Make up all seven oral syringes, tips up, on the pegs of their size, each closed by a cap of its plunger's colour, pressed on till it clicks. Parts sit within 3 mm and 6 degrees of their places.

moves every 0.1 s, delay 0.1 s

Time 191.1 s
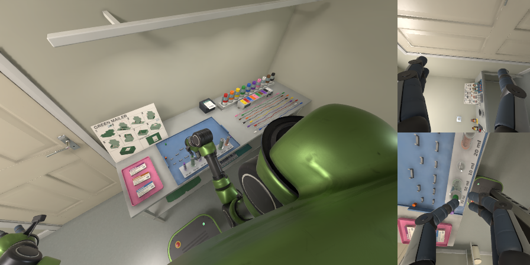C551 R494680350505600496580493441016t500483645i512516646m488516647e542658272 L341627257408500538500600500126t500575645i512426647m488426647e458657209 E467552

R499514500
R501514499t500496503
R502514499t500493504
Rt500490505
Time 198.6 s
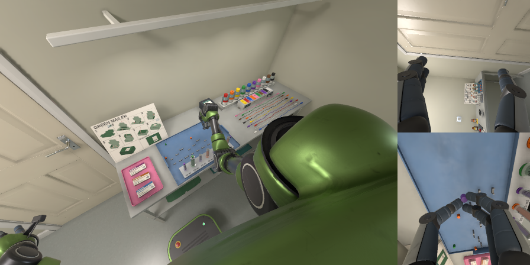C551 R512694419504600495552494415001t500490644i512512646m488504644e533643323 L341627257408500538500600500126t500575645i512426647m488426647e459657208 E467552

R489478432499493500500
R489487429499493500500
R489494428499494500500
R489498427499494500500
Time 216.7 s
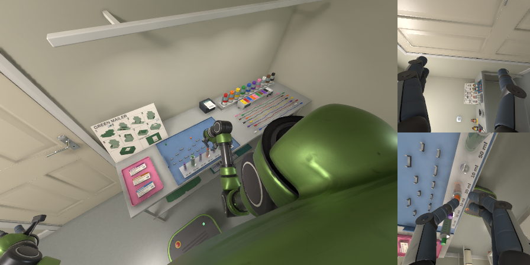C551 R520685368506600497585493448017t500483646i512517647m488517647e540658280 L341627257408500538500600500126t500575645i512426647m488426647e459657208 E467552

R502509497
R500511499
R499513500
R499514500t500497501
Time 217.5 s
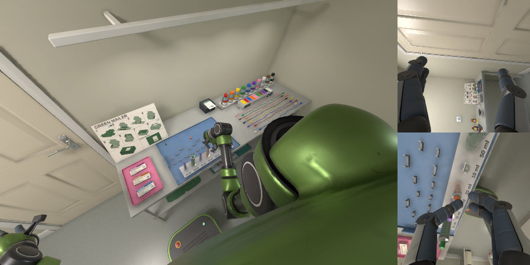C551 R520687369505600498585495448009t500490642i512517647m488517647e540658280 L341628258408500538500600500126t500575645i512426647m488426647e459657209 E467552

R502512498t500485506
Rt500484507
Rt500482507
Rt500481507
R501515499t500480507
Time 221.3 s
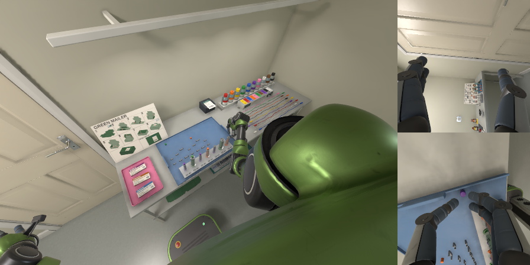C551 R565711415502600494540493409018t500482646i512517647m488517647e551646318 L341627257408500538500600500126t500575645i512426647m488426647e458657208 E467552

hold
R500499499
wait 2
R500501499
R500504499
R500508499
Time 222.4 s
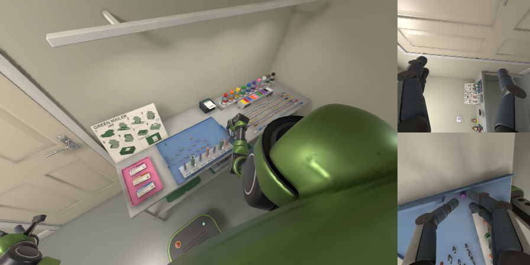C551 R565715415503600494540493409018t500482646i512517647m488517647e551645319 L341627257408500538500600500126t500575645i512426647m488426647e458657208 E467552

R500506499
Rt500498500
R501503500
Rt500497500
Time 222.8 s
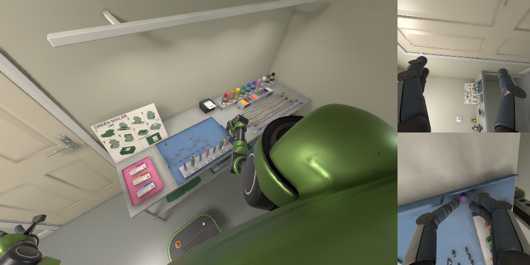C551 R565717415502600494541494409015t500484645i512517647m488517647e551645319 L341627257408500538500600500126t500575645i512426647m488426647e459657208 E467552

Rt500496501
hold
Rt500495502
Rt500502501i500494500m500495500
Rt500503501
Rt500504501i500494500m500495500
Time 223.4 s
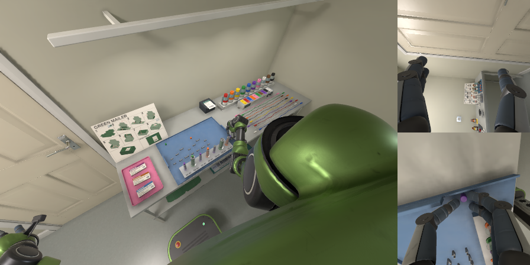C551 R565717415502600494541494409014t500484645i512516647m488516647e551645319 L341627257408500538500600500126t500575645i512426647m488426647e459657209 E467552

Rt500501499i500497499m500498499
Rt500504498i500495498m500497499
Rt500506497i500493497m500495498
R501497500t500507497i500493497m500495498
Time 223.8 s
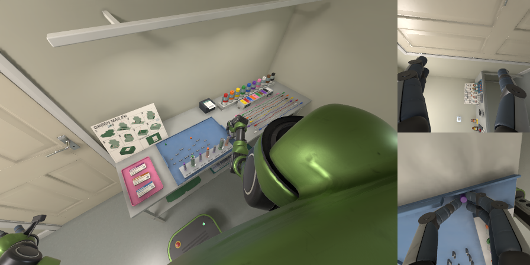C551 R565718415503600494541494409006t500488645i512512647m488511646e551645319 L341627257408500538500600500126t500575645i512426647m488426647e459657208 E467552

R500492499500499500500t500505498m500497499
R500482499500498500500t500501500i500495498m500501500
R499470498500497500500m500502501
R498457496500497500500
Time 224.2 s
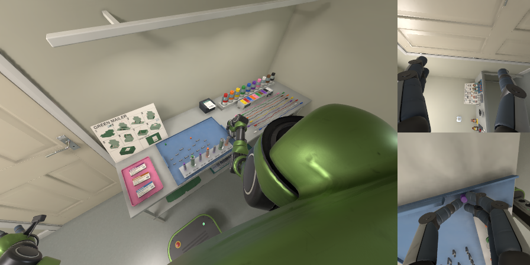C551 R565716415503600494541493409003t500489644i512512647m488507645e551645319 L341627257408500538500600500126t500575645i512426647m488426647e458657208 E467552

R495445494500496500500
R491439489
R487437485500496500500t500503499i500495498m500499500
R480441478t500504499i500494498
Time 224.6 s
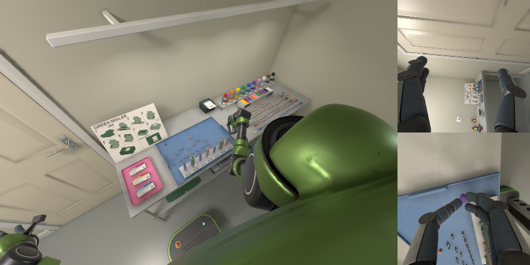C551 R563700413503600495545494411004t500489645i512512647m488509645e551647317 L341627257408500538500600500126t500575645i512426647m488426647e458657208 E467552

R473447471499497500500t500505498m500498499
R466458464499497500500t500506498i500493498m500498499
R460469458499496500500i500492497m500498499
R456482454499496500500
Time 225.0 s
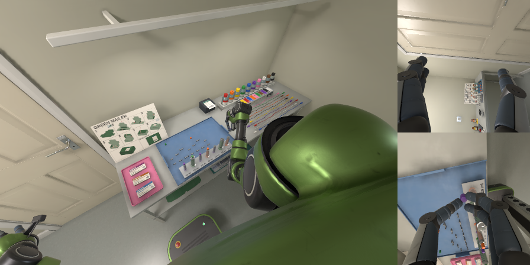C551 R556682405503600495548494412003t500490644i512512647m488507645e548649311 L341627257408500538500600500126t500575645i512426647m488426647e458657208 E467552

R454492452499496500500t500505498i500490497m500498500
R453501451499497500500
R454509452500497500500
R459517457500497500500
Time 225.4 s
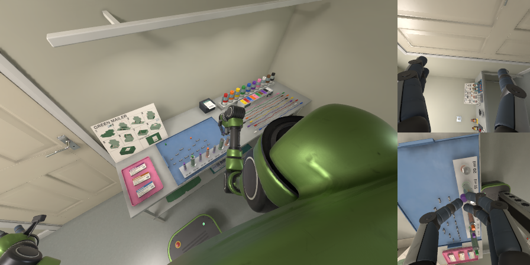C551 R541678391504600494552493415001t500490644i512512647m488505645e543654299 L341627257408500538500600500126t500575645i512426647m488426647e459657208 E467552

R468524466500497500500t500504499i500492497
R480525477499497501500t500501500i500494498m500503501
R490521488i500495498
R496513495
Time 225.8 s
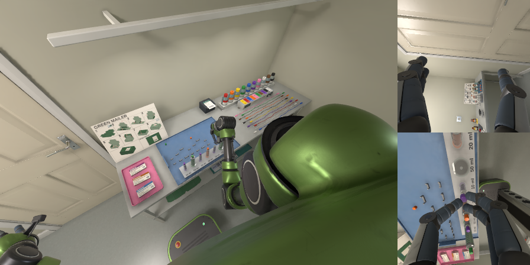C551 R529684379505600495555493417002t500489645i512511647m488505645e540657286 L341627257408500538500600500126t500575645i512426647m488426647e459657208 E467552

R499507498
R500503500
hold
R501500499
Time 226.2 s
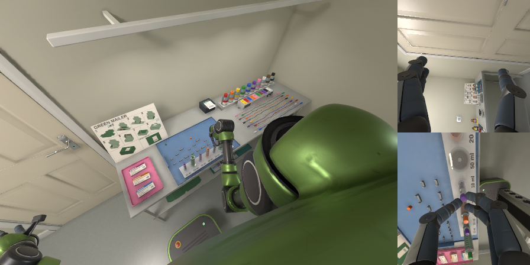C551 R528688377504600494555493417003t500489645i512511647m488508645e540657284 L341627257408500538500600500126t500575645i512426647m488426647e458657208 E467552

R501500499
hold
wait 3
R499500499501500496500
R498501498502500493500
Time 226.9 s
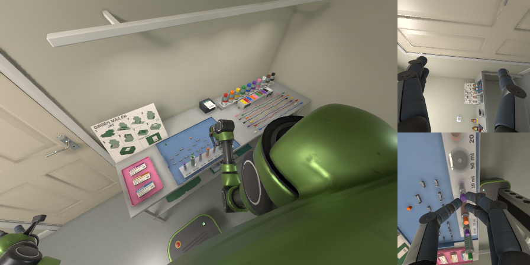C551 R528688378504600494555493417003t500489645i512511647m488508645e540657284 L341627257408500538500600500126t500575645i512426647m488426647e459657208 E467552

R498502498503500491500
R498502497503500491500
R499502498503500493500
R499503498
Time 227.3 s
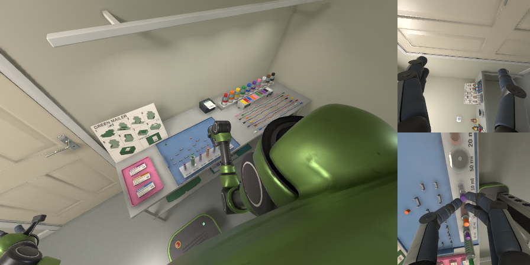C551 R528689377512599496555490417003t500489645i512511647m488508645e540657283 L341627257408500538500600500126t500575645i512426647m488426647e459657208 E467552

R500504499
R501505499
R501505500
R500505499
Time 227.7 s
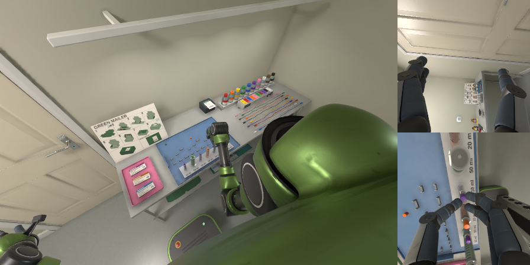C551 R528690377516599498554490417003t500489645i512511647m488508645e540658281 L341627257408500538500600500126t500575645i512426647m488426647e459657208 E467552

R500505499
R500504499
hold
hold
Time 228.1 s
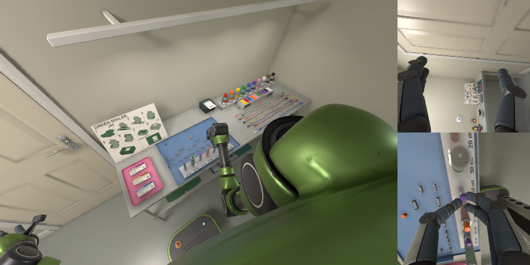C551 R528692377516599498554490417003t500489645i512511647m488508645e540658281 L341627257408500538500600500126t500575645i512426647m488426647e459657208 E467552

hold
Rt500501500i500497499
Rt500499500i500499500
Rt500498500i500501500m500502500
Rt500497500i500503500m500503500
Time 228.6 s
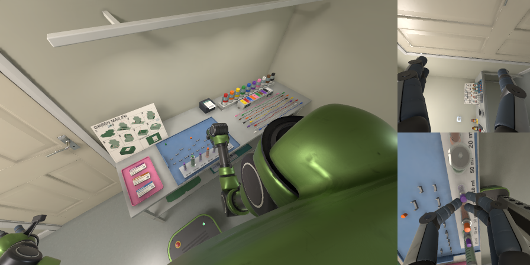C551 R528692377516599498554490417005t500488645i512512647m488508645e540658281 L341627257408500538500600500126t500575645i512426647m488426647e459657208 E467552

Rt500496500i500504500m500505500
Rt500496500i500505499m500506500
Ri500503499m500505501
Rm500504501
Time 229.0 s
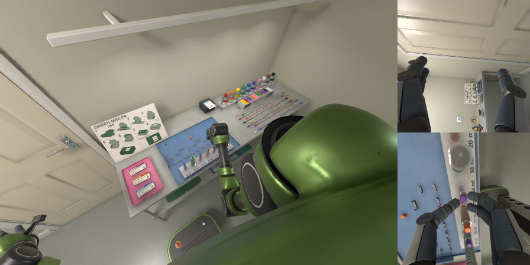C551 R528693377516599498554490417014t500484645i512516647m488513645e540658281 L341627257408500538500600500126t500575645i512426647m488426647e459657208 E467552

R501496499
R501490499
R501486499500500501500
R503485498499500502500
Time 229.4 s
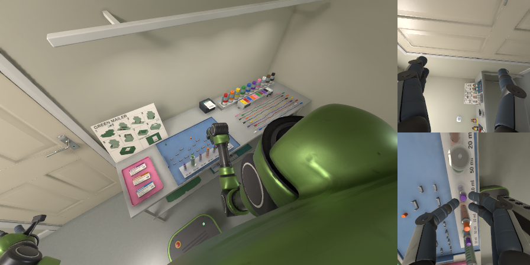C551 R528691377516599498554490417016t500483645i512517646m488516646e540658281 L341627257408500538500600500126t500575645i512426647m488426647e459657208 E467552

R507488496498500505500
R512493493498500508500
R513498492498500509500
R511502493498500508500
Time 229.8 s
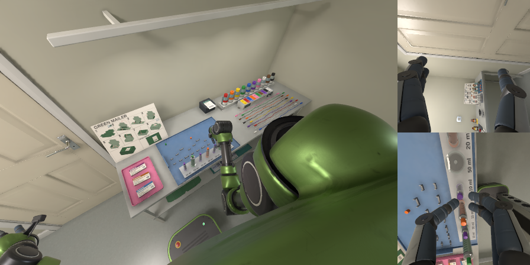C551 R530688376510599496555492417016t500483645i512517646m488516646e540657282 L341627257408500538500600500126t500575645i512426647m488426647e459657208 E467552

R507505496
R503510499
R500513501
R499515501
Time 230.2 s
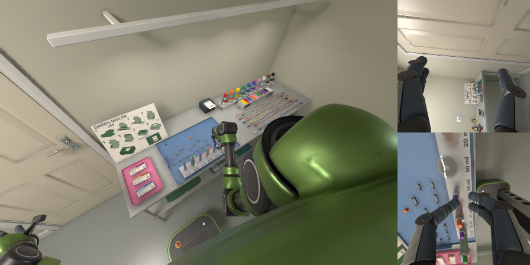C551 R532689375504600495555494417015t500484645i512517646m488516646e541658281 L341627257408500538500600500126t500575645i512426647m488426647e458657208 E467552

R499517500t500497501
R500517500t500494503
R501516499t500491504
Rt500489506
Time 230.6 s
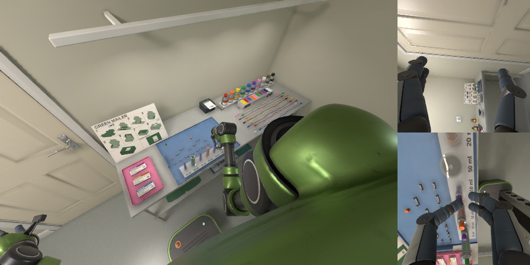C551 R531691377504600497555495417009t500490641i512517646m488516646e541658282 L341628258408500538500600500126t500575645i512426647m488426647e459657209 E467552

Rt500486507
Rt500485507
Rt500483508
Rt500481508
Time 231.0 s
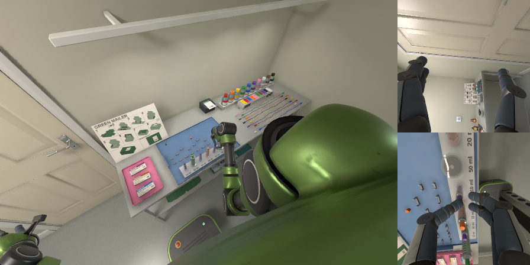C551 R531691378503600497555496417009t500490642i512517646m488516646e541658282 L341628258408500538500600500126t500575645i512426647m488426647e459657209 E467552

Rt500480508
R501512498497499499500t500476507i500502500m500503500
R498501499497497499500t500475506
R491491501497496499500t500474506
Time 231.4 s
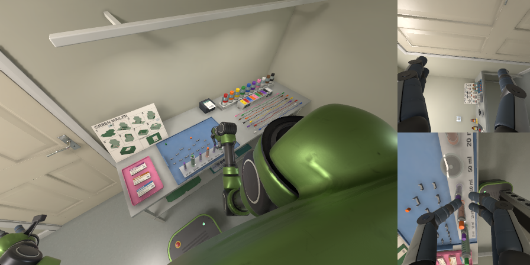C551 R531690378503600497556496417014t500486644i512518646m488517646e541658283 L341628258408500538500600500126t500575645i512426647m488426647e459657210 E467552

R476487505498494500500t500476505
R460484509499494500500t500497500
R446485510499494500500t500512497
R437488510500494500500t500516496
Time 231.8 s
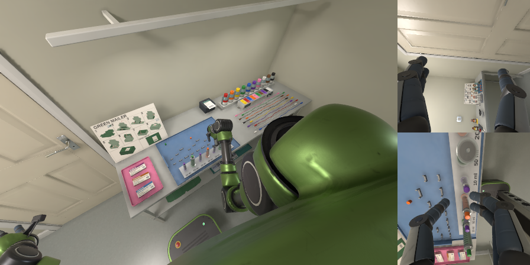C551 R523686377504600495561494421035t500466649i512519647m488519646e540657284 L341627257408500538500600500126t500575645i512426647m488426647e458657208 E467552

R433492511500494500500
R431495512500494500500
R431497514500494500500
R430498514500494501500t500501500
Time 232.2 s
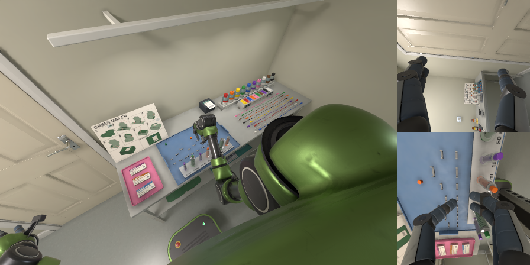C551 R501684382505600495566493425022t500479645i512519647m488519646e535656293 L341627257408500538500600500126t500575645i512426647m488426647e459657208 E467552

R431499513500494501500
R431500512501494501500
R432502512501494501500
R431504512501493501500
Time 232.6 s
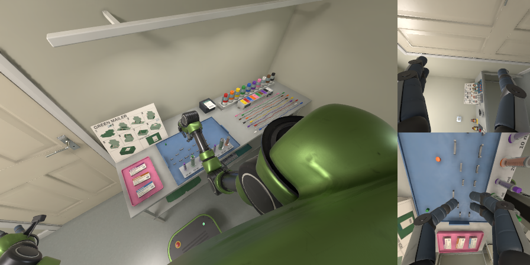C551 R478684386506600495571493430021t500480646i512519647m488519646e527652302 L341627257408500538500600500126t500575645i512426647m488426647e459657208 E467552

R432508513500494501500
R433513513500494500500
R435520513500494500500
R439528511501495501500
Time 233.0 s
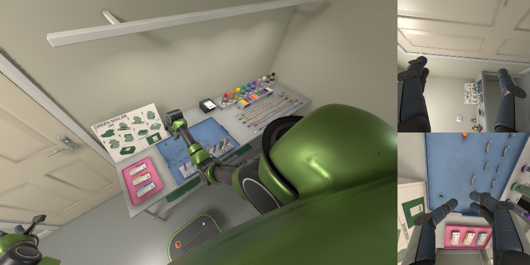C551 R455687391506600495576492435021t500480646i512519647m488519646e515646311 L341627257408500538500600500126t500575645i512426647m488426647e459657208 E467552

R447538510
R457546508501501501500
R472548505501504501500
R484544502501505501500
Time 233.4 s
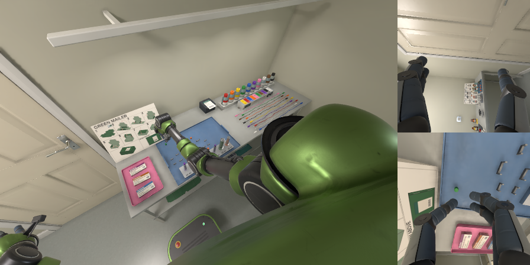C551 R438700395506600495577492437021t500480646i512519647m488519646e504637318 L341627257408500538500600500126t500575645i512426647m488426647e459657208 E467552

R494532501
R499520500
R501510500
hold
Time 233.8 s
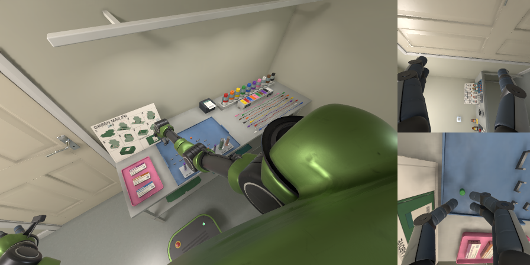C551 R435710395505600496575493434021t500480646i512519647m488519646e500633321 L341627257408500538500600500126t500575645i512426647m488426647e459657208 E467552

R502501500500500500500
hold
hold
hold
R501501499
